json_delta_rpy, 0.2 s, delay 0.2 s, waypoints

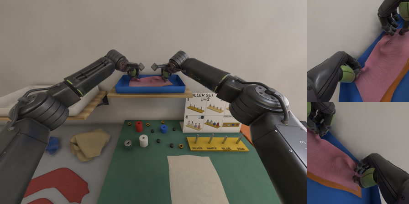R 753 -69 386, 41 0 -91, 89 21 40, 11, tips 15 35 124, 21 60 125, 4 61 125, -12 61 122, -28 63 109. L 749 114 392, 41 0 -91, -88 27 -40, 0, tips 16 -53 119, 22 -59 126, 4 -56 125, -12 -50 122, -28 -52 109. Base. Head 0 32. Camera 112 0 613, 85 0 -52, 0 -100 0

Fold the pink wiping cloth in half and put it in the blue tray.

{"right": {"position": {"x": -19.8, "y": -0.5, "z": -4.1}, "rotation": {"roll": -0.1, "pitch": 0.2, "yaw": 0.0}, "grip": 0.20, "thumb": {"thumb_x": 1.3, "thumb_y": -8.6, "thumb_z": 1.7}, "index": {"index_x": 1.0, "index_y": -0.1, "index_z": 0.0}, "middle": {"middle_x": 0.0, "middle_y": -0.6, "middle_z": 0.2}, "ring": {"ring_x": 0.0, "ring_y": 0.2, "ring_z": 0.1}, "little": {"little_x": 0.1, "little_y": -0.7, "little_z": 0.0}}, "left": {"position": {"x": 0.1, "y": -0.1, "z": 0.1}, "thumb": {"thumb_x": 5.5, "thumb_y": -26.2, "thumb_z": -18.2}, "index": {"index_x": -2.5, "index_y": 25.5, "index_z": -12.1}, "middle": {"middle_x": -0.1, "middle_y": 12.5, "middle_z": -6.2}, "ring": {"ring_x": 0.0, "ring_y": -0.6, "ring_z": 0.0}, "little": {"little_x": 0.1, "little_y": -0.7, "little_z": 0.0}}, "base": {"forward": 0.0, "left": -0.3, "turn_left": 0.0}, "head": {"pan": 0.2, "tilt": 0.0}}
